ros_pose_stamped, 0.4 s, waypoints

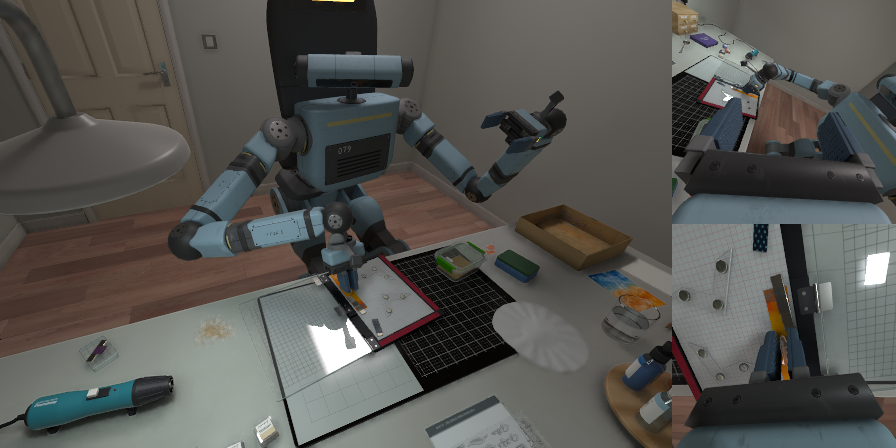R 543 -330 37, 39 -3 -92, -9 -100 0, 11. L 555 125 349, -19 -98 -7, -93 16 34, 94. Camera 987 -672 595, -69 46 -56, 55 84 2
right_pose: {position: {x: 0.5427, y: -0.3298, z: 0.0374}, orientation: {x: 0.979, y: -0.044, z: 0.199, w: 0.007}}
right_gripper: {position: 0.0114}
left_pose: {position: {x: 0.5554, y: 0.1252, z: 0.3490}, orientation: {x: 0.554, y: -0.477, z: 0.337, w: 0.593}}
left_gripper: {position: 0.0940}

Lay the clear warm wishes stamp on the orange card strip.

right_pose: {position: {x: 0.5427, y: -0.3297, z: 0.0304}, orientation: {x: 0.979, y: -0.044, z: 0.200, w: 0.007}}
right_gripper: {position: 0.0097}
left_pose: {position: {x: 0.5553, y: 0.1252, z: 0.3491}, orientation: {x: 0.554, y: -0.477, z: 0.337, w: 0.593}}
